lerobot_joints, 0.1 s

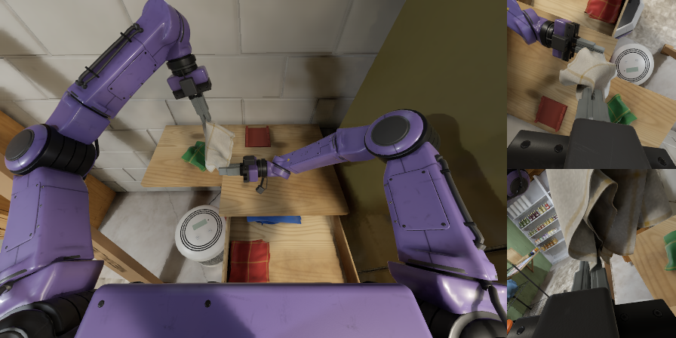R joints 107 9 33 93 96 -67 -120, 469 109 1043, -4 100 -1, 94 3 -35, 6. L joints 99 31 106 71 -14 -144 -64, 540 141 1213, -20 -22 -96, -20 96 -18, 3. Torso joints 825. Base. Head 0 54. Camera 123 0 1531, 58 0 -81, 0 -100 0
{"right_j1.pos": 107.5, "right_j2.pos": 9.2, "right_j3.pos": 32.8, "right_j4.pos": 92.9, "right_j5.pos": 96.5, "right_j6.pos": -67.3, "right_j7.pos": -119.6, "right_grip.pos": 6, "left_j1.pos": 99.0, "left_j2.pos": 30.8, "left_j3.pos": 105.6, "left_j4.pos": 71.2, "left_j5.pos": -13.7, "left_j6.pos": -144.0, "left_j7.pos": -64.4, "left_grip.pos": 3, "t1.pos": 824.7, "forward.pos": 0.0, "left.pos": 0.0, "turn_left.pos": 0.0, "pan.pos": -0.1, "tilt.pos": 54.4}

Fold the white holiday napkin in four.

{"right_j1.pos": 113.6, "right_j2.pos": 10.6, "right_j3.pos": 28.8, "right_j4.pos": 94.1, "right_j5.pos": 93.1, "right_j6.pos": -67.6, "right_j7.pos": -116.2, "right_grip.pos": 4, "left_j1.pos": 98.8, "left_j2.pos": 29.6, "left_j3.pos": 105.8, "left_j4.pos": 69.6, "left_j5.pos": -15.8, "left_j6.pos": -142.2, "left_j7.pos": -63.2, "left_grip.pos": 5, "t1.pos": 824.3, "forward.pos": 0.0, "left.pos": 0.0, "turn_left.pos": 0.0, "pan.pos": -0.1, "tilt.pos": 54.2}
